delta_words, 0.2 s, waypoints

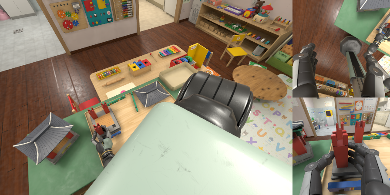R -290 759 302, -49 15 86, 87 0 50, 31, tips 0 -24 145, 23 24 146, 0 24 147, -23 24 147. L -442 393 -92, 0 100 0, 57 0 82, 126, tips 0 76 145, 23 -74 147, 0 -74 147, -23 -74 147. Base. Head -55 53. Camera 835, 0 80 60, 100 0 0

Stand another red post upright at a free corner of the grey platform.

R right 4 up 4 near 6 open 8t500494500i500506500m500506500r500506500 L right 0 B500500500
